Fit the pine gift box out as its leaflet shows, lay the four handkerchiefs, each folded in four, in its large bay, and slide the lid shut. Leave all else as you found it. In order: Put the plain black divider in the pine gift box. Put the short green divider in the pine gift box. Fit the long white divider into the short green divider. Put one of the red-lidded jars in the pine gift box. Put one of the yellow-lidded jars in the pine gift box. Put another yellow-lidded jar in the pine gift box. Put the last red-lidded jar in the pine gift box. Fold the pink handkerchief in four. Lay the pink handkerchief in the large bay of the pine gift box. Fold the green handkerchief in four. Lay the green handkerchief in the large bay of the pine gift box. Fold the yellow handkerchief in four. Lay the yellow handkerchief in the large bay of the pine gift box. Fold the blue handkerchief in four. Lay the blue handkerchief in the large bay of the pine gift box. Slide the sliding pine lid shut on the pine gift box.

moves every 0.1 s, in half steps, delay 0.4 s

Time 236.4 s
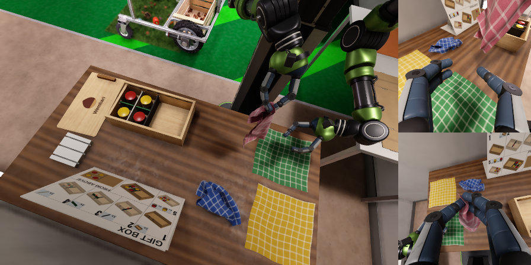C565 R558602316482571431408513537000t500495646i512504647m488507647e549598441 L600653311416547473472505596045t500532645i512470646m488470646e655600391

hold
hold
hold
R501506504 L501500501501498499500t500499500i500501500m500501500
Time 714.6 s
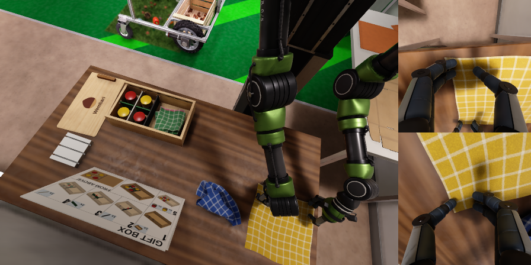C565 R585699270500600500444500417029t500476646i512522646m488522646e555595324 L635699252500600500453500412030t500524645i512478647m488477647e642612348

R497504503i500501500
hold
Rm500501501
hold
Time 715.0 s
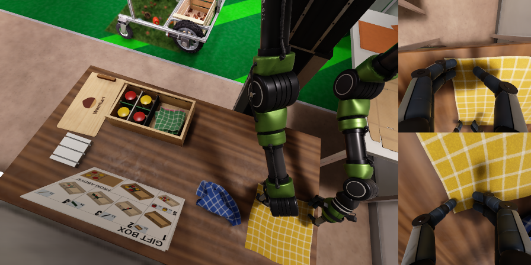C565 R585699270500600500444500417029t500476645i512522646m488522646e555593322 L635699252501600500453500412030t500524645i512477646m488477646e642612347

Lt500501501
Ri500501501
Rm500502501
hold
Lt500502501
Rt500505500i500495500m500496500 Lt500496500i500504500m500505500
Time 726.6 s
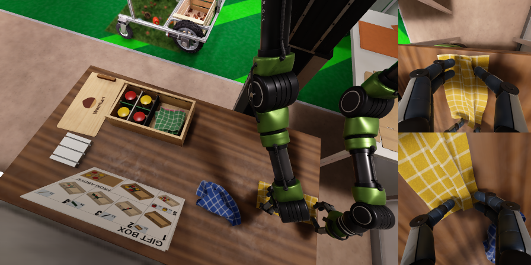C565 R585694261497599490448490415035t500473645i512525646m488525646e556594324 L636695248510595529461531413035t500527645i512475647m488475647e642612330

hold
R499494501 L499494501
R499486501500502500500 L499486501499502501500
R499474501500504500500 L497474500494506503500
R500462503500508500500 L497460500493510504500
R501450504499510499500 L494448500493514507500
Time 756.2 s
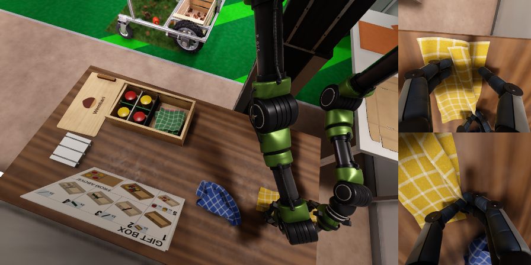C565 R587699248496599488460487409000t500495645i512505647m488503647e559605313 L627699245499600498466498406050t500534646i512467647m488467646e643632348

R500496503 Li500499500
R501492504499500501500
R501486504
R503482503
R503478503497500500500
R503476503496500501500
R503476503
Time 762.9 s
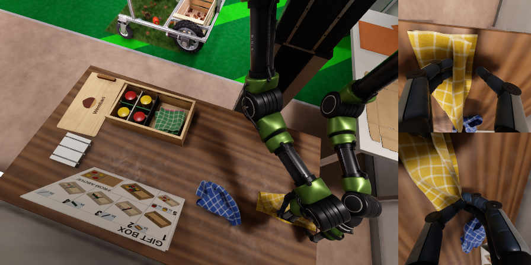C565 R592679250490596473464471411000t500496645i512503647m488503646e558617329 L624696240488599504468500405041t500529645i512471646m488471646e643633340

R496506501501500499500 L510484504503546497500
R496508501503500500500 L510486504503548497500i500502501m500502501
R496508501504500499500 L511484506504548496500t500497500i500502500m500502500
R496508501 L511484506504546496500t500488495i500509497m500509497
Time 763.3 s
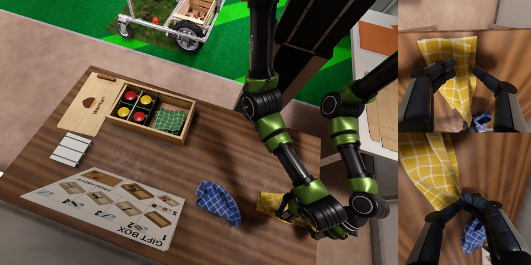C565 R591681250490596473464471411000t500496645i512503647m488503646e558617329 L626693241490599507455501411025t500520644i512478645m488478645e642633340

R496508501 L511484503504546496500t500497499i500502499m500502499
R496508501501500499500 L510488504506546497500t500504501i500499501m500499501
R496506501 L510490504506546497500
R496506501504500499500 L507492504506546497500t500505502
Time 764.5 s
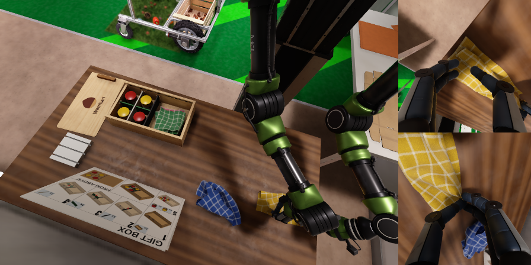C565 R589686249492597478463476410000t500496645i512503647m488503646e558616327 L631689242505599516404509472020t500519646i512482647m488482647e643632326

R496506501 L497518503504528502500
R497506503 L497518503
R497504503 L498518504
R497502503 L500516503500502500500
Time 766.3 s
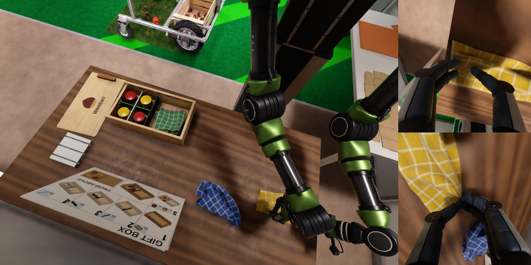C565 R589688249492598480463479410000t500496645i512503647m488503646e558614325 L630697243510598519401508508020t500519646i512482647m488482647e642630317

hold
hold
L498500504
L498502504
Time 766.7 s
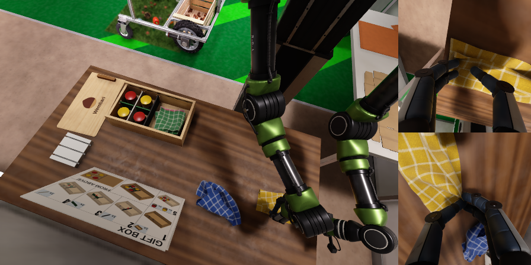C565 R589688249492598480463479410000t500496645i512503647m488503646e558614325 L630698244511598519401509508020t500519646i512482647m488482647e642630318

hold
L500504503
L500504503
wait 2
L500504503500500500500
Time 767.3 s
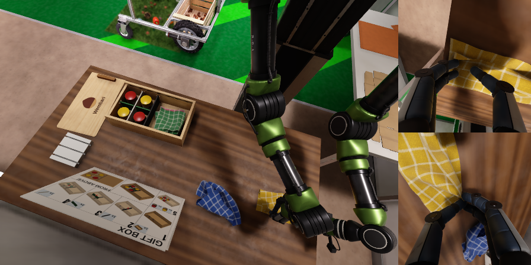C565 R589688249492598480463479410000t500496645i512503647m488503646e558614325 L630699245511598519401509508020t500519645i512482647m488482647e642630318

Li500501500
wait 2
L500498503
L501494504t500501501
L501490507500500500500
L503486511500500503500
L502490514
L502498514498500504500
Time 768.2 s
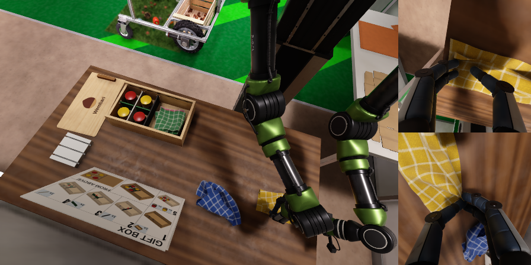C565 R589688249492598480463479410000t500496645i512503647m488503646e558614325 L630699244510598519401509508020t500519645i512482647m488482647e642630318

L503506511500500503500t500499499
L501512507
hold
hold
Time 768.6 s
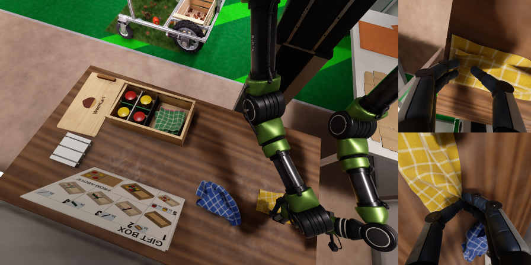C565 R589688249492598480463479410000t500496645i512503647m488503646e558614325 L631697246509598519401508508020t500520646i512482647m488482647e643631319

Li500499500
hold
hold
hold
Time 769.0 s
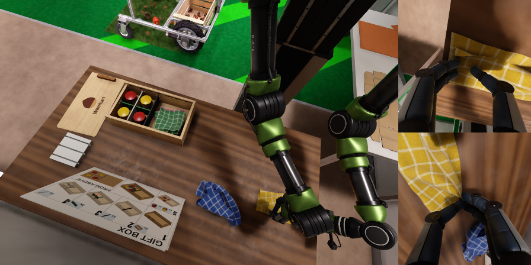C565 R589688249492598480463479410000t500496645i512503647m488503646e558614325 L631699247508598519401507508019t500519645i512482646m488482647e643631320

L500502503i500499501
hold
Lt500501501
L500504503
Li500498501
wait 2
L500502503t500495500i500504501m500505500
hold
Lt500494500i500505500m500505500
Lt500494500i500506500m500505500
Lt500495500m500505500
Lt500494500i500505500m500505500
Lt500494500i500505500m500505500
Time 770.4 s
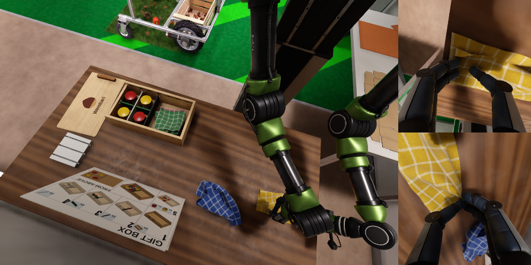C565 R589688249492598480463479410000t500496645i512503647m488503646e558614325 L631699247508598519401507508014t500516646i512484647m488485647e643631320

Lt500494500i500505500m500505500
Lt500494499i500505500m500505500
Lt500494499i500505500m500506500
Li500499500m500506499
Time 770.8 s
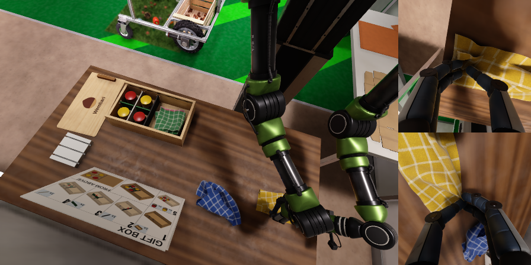C565 R589688249492598480463479410000t500496645i512503647m488503646e558614325 L631699247508598519401507508003t500510646i512489647m488490647e643631320

Lt500493496i500505498m500505497
L497502503t500486493i500511496m500510495
Lt500481490i500515494m500514493
L500502503
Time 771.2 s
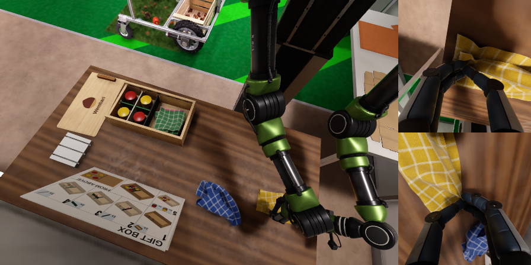C565 R589688249492598480463479410000t500496645i512503647m488503646e558614325 L631699247508598519401507508000t500505646i512492647m488495647e643631320

Lt500483491
Lt500484491
hold
hold
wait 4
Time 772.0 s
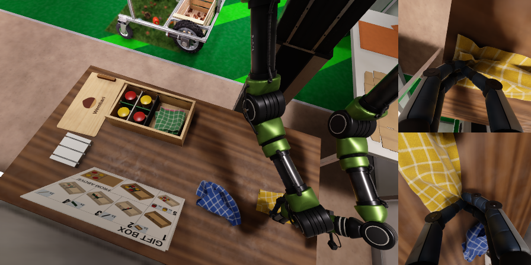C565 R589688249492598480463479410000t500496645i512503647m488503646e558614325 L631699247508598519401507508000t500502645i512493646m488497646e643631320

L497500503
R497498503 L499496501
R497496503501498499500 L499492501
L499488501
L499484501
R498496504 L499482501
R498494504 L497480500
L499478499
R500494503 L497476497
R500494503 L496474496
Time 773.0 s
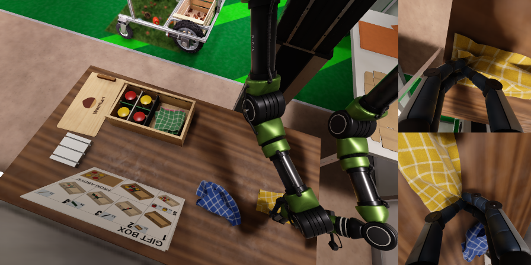C565 R588688249493598481464479409000t500496645i512503647m488503646e558614325 L631697246508598519401507508000t500502645i512493646m488497646e643631320

R500492503 L494474494
R498492504497500500500 L496472493
L496472493
R498494504 L497472494
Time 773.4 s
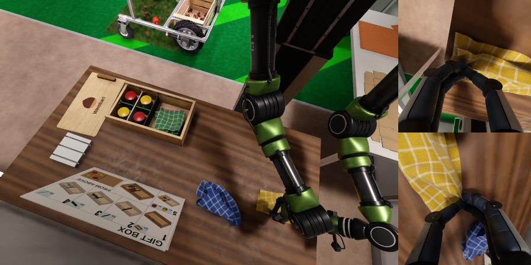C565 R588688249493598481464479409000t500496645i512503647m488503646e557615325 L631694246508598519401507508000t500502645i512493646m488497646e643631320

R500494503 L496476496
L497480497
R500496503 L497486497
hold
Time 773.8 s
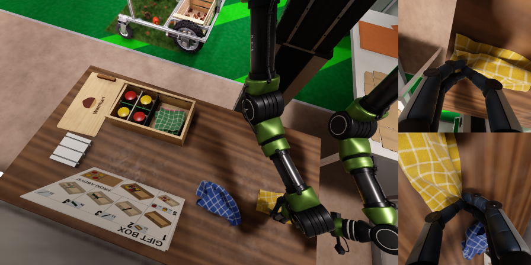C565 R588687250493598480464479409000t500496645i512503647m488503646e557615326 L630690245508598519401506508000t500502645i512493646m488497646e643631319

hold
hold
hold
hold
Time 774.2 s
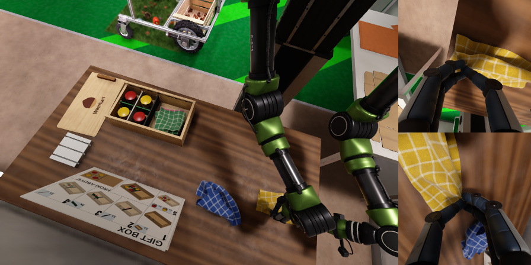C565 R588686250493598479464478409000t500496645i512503647m488503646e557615326 L630687244508598519401506508000t500502645i512493646m488497646e643630318

R498498504499500501500
R500496506 L501496504499498501500
R500492508497502500500 L501492507
R501486513494506500500 L503486509494494503500
R502482520492508500500 L504480513493492504500
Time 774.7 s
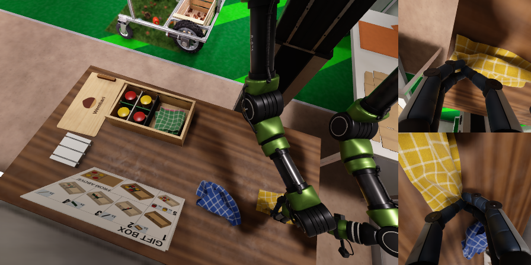C565 R588686250493598479464478409000t500496645i512503647m488503646e557615326 L630686243508598520401507508000t500502645i512493646m488497646e643630318

R505476526490510501500 L507472516490488507500
R505472528487512501500 L507470519488486508500
R506468530487512501500 L509468519488484508500
R506470533487514501500 L509468521488484508500
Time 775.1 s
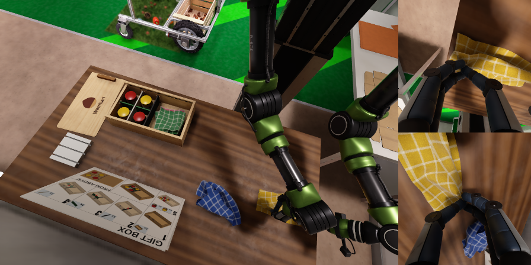C565 R589685251492597478462476410000t500496645i512503647m488503646e557617328 L630685244507598518400506506000t500502645i512493646m488497646e643631319

R506470533489514500500 L509468521490486507500
R506472533489514500500 L508470526490486504500
R508472534489514497500 L508472526491486503500
R508474534490516498500 L509474527491486503500
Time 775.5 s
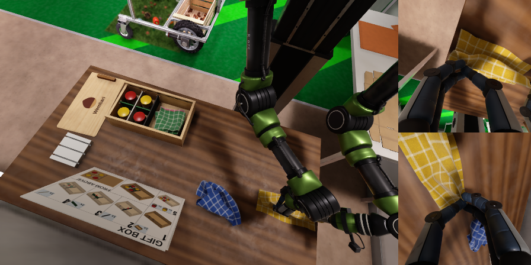C565 R590680255490595472457470415000t500496645i512503647m488503646e556621335 L632680246501599512400501497000t500502645i512493646m488497646e643632325

R508474531492514497500 L509476527493486501500
R508476528492512497500 L509478524493488501500
R505484523494510497500 L505482520
R504488516496508498500 L502488514497494500500
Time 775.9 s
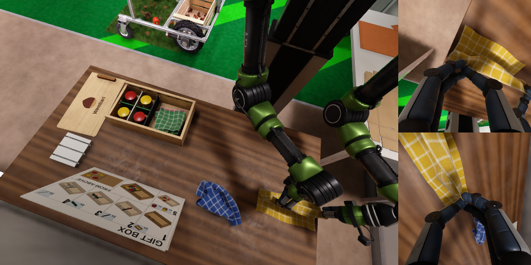C565 R591675260488593466450465421000t500496645i512503647m488503646e554625342 L633676250497600507401498489000t500501645i512493646m488497646e643632332

hold
hold
hold
hold
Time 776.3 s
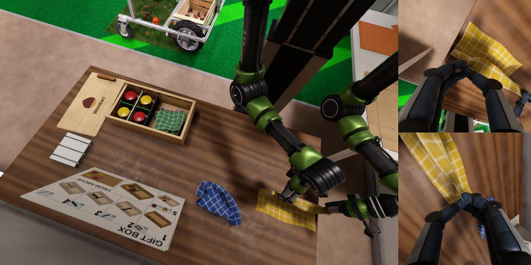C565 R592672264487592463444463426000t500496645i512503647m488502646e553627348 L635672253496600503401497483000t500501645i512493646m488497646e642633339

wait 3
R497500500 L499500499
R496502498501498499500 L499502496500502500500
R494508494503496500500 L496506490503502500500
R493512490506492500500 L493510484506504497500
R490518484508490500500 L491516479509506497500
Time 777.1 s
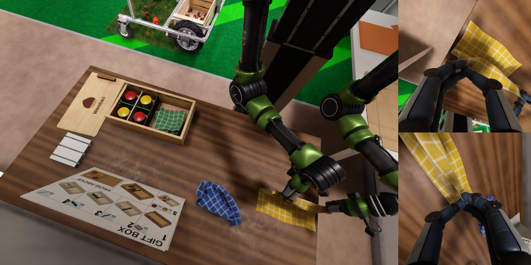C565 R593672264486592463443462427000t500496645i512503647m488502646e553627349 L635672254496600503402497482000t500501645i512493646m488497646e642633340

R489520480510490499500 L489520474509506497500
R489524477511488500500 L489522471509508497500
R489524480511488500500 L491522473509508497500
R489524480511490500500 L489524474511508497500
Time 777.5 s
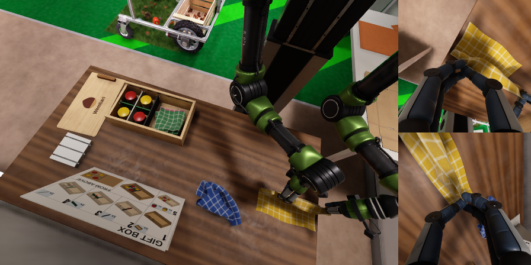C565 R592673263487593464444463425000t500496645i512503647m488502646e553627348 L634673252496600504401497483000t500501645i512493646m488497646e643633337

R489524483510490499500 L489524474511508497500
R491526481511490497500 L489526477513508496500
R490528484511492497500 L492526477514508498500
R492528483511492497500 L492528480516510496500
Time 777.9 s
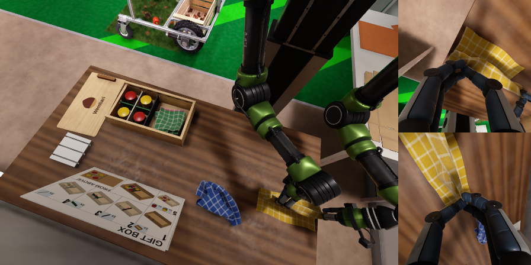C565 R591677260489595469449468420000t500496645i512503647m488502646e554625342 L633677248498600510401500487000t500501645i512493646m488497646e643632330

R492528486511492497500 L492528480516510496500
R493528484511492497500t500519490 L491528481516510496500
R493528487511492497500 L491528481516510496500
R495528489510494499500 L492528483514510498500
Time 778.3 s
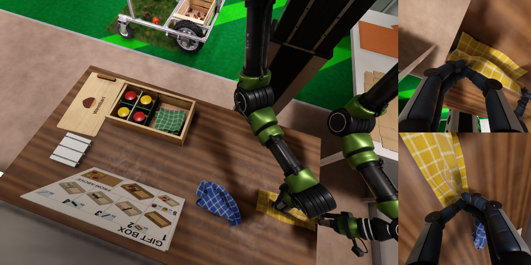C565 R589681256492597475454474415000t500496645i512503647m488502646e555622336 L631681243501599517400502492000t500501645i512493646m488497646e643631322

R495526491507494499500 L495526486514508498500
R495524491507494499500 L495524489513508499500
R496524493507494499500 L495522489513508499500
R496524493509496497500 L493522490513508499500
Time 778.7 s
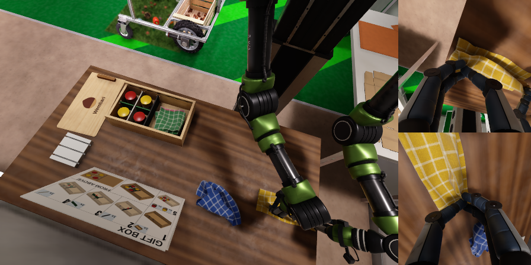C565 R588687254494598482457481412000t500496645i512503647m488502646e556618330 L630687240504596526400505498000t500501645i512493646m488497646e643629312

R494524494507496496500 L495522489514508498500
R494522494506496497500 L495522491513508499500
R496520496506496497500 L496518493511508497500
R497514497 L497512497507506499500
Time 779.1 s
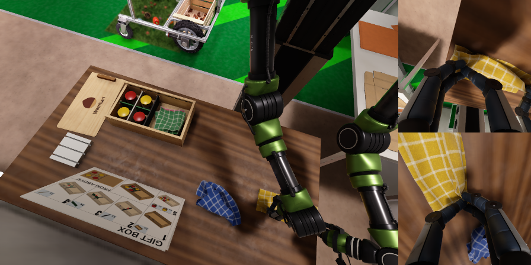C565 R587691252495599486460485409000t500496645i512503647m488503646e557614324 L629691238507594534400506503000t500501645i512493646m488497646e643626304

R499508501 L497508497506504500500
hold
R498500504500498500500 L499500501
hold
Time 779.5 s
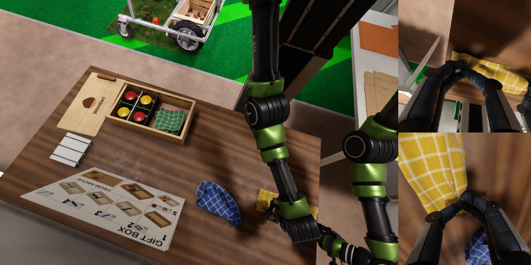C565 R587696250497599490462490408000t500496645i512503647m488503646e558609318 L629695236509591541401506508000t500501645i512493646m488497646e642622296

hold
hold
R501494504 L500494506497500500500
R501488507497502500500 L501490507494498500500
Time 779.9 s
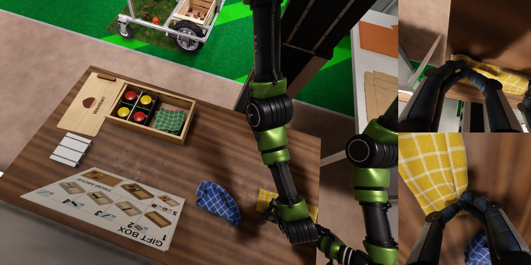C565 R587697250497600491463491408000t500496645i512503647m488503646e558608316 L629696235510590543401506510000t500501645i512493646m488497646e642620292

R504480513494504503500 L501480513490496501500
R504472518491506503500 L504472516486494502500
R506462524487508504500 L506462524482492504500
R506456527486510502500 L508456528477492505500
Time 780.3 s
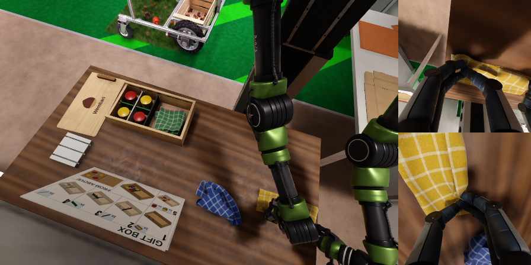C565 R587697250497600491463491407000t500496645i512503647m488503646e558608316 L629696235510590543401506510000t500501645i512493646m488497646e642621293

R508452531484512504500 L508454531476490504500
R509452533484512504500 L508452531474490505500
R510452534484512504500 L509454533476488504500
R510454534483514502500 L512454536477488505500
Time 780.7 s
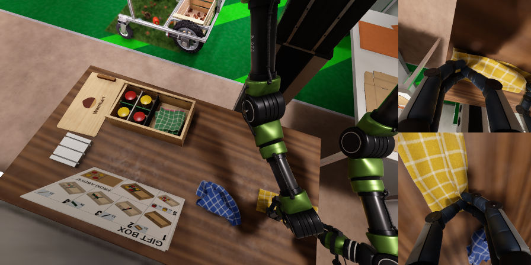C565 R588692253495599486460485409000t500496645i512503647m488502646e557614323 L629692238507593535400505506000t500501645i512493646m488497646e642625301

R512456538484516501500 L512456538480486505500
R512460541483516500500 L512458541482484504500
R513462543484518498500 L512462544483484502500
R514464544484518498500 L513464546483484502500
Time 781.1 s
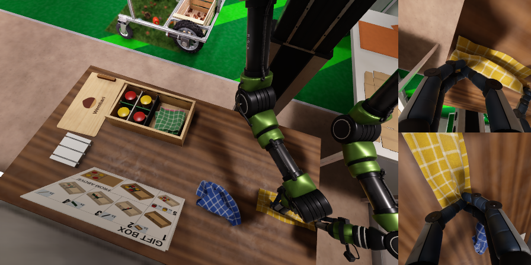C565 R590684257492597477455476414000t500496645i512503647m488502646e555621334 L631684242503598521400503500000t500501645i512494646m488497646e643630315

R514466544484518498500 L514466547484482504500
R516472548486518500500 L516470548484482504500
R516478551490516498500 L516478551487482504500
R517486553493514496500 L517486553490484501500
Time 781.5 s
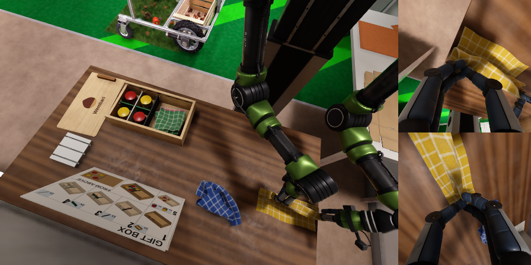C565 R592677263489595469447469421000t500496645i512503647m488502646e553626344 L633678248499599511400500491000t500501645i512494646m488497646e643632328

R517494553496514496500 L518494554493484501500
R517504553497512494500 L518502554496484501500
R516514551502508496500 L516514551497486500500
R514522547506502497500 L514522547501490499500
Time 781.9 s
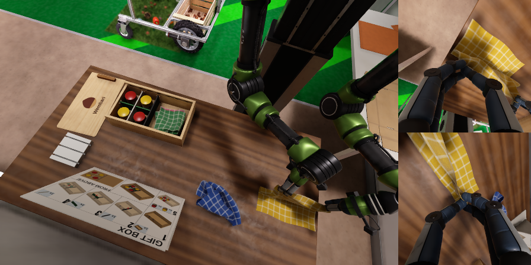C565 R595673271487592464439464430000t500496645i512503647m488502646e551629353 L636673256496600502402496481000t500501645i512494646m488497646e642633341

R513526540509498497500 L512526541503492497500
R512526533509496497500 L510526534504494499500
R506522524 L508522526504496499500
R502514517 L505514517
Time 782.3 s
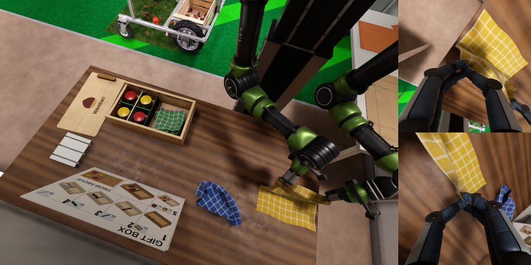C565 R597674279487592464434465434000t500496645i512503647m488502646e549630360 L639674264495600499404495472000t500501645i512494646m488497646e639632352

R501508510 L503508509501498499500
hold
hold
hold
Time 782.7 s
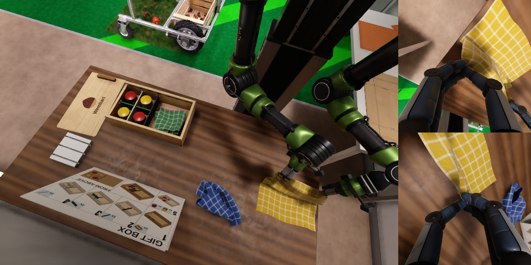C565 R599678284488594468435468431000t500496645i512503647m488502646e548631362 L641678269496600501405496469000t500501645i512494646m488497647e638631357

hold
hold
R499498501 L499496501
R497496497 L497494497500502500500
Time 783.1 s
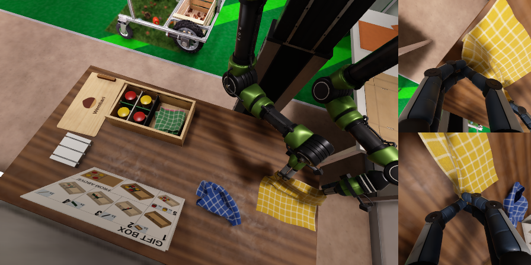C565 R600679285488594468435468431000t500496645i512503647m488502646e548631363 L641679270496600501405497469000t500501645i512494646m488497647e637631358

R496492490 L495492491
R493490484 L492490483500504500500
R489488477499498501500 L491488476500504500500
R488488473 L488486470500506500500
R488494467500496503500 L488492467503508500500
R487500463503494503500 L485498464507510499500
R485508461506490503500 L484506463509510497500
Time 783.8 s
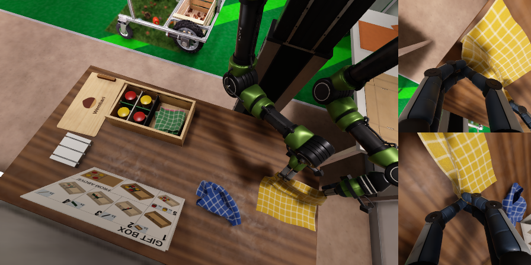C565 R599678283489594468435468431000t500496645i512503647m488502646e549631362 L640678269496600502405497469000t500501645i512494646m488497647e638631356

R484514463507488502500 L485512461511512497500
R485516464508486500500 L484518463511512497500
R485518464508486500500 L485520464511512497500
R487520466511486500500 L485520464511512497500
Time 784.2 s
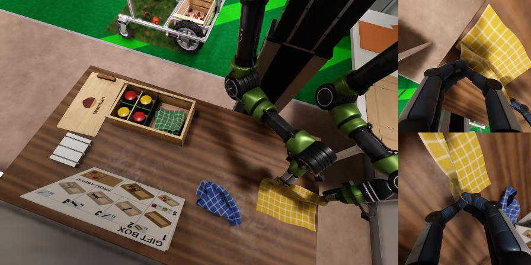C565 R597677278488594468437468430000t500496645i512503647m488502646e550630358 L638677263497600503404498474000t500501645i512494646m488497647e640632350

R487522466511486500500 L487522466514514498500
R487524469511484500500 L487524466517514498500
R485526470513484499500 L488526467518514496500
R487526469513482499500 L487526469518514496500
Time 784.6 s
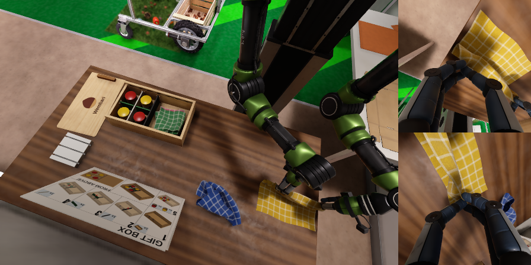C565 R595680272490595471442471424000t500496645i512503647m488502646e552628351 L636680256499599510402501480000t500501645i512494646m488497647e642633340

R487526469514484500500 L487526469518514496500
R487526471513484499500 L487526469517514498500
R488526473513486499500 L487524471517514498500
R488524473511486497500 L488524473516512499500
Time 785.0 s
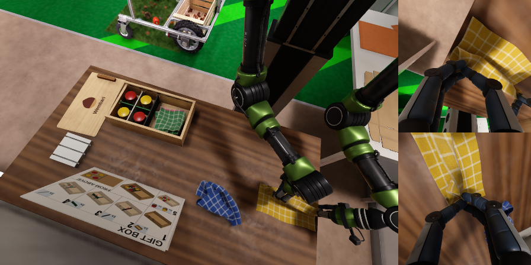C565 R593684266492597477449476417000t500496645i512503647m488503646e554625343 L634684251502598519401504488000t500501645i512495646m488497647e643632328

R489522474510486499500 L489524474516512499500
R489522474510486499500 L489522474517512500500
R488522476510488499500 L489520474516512499500
R489518477507492499500 L489518477513510499500
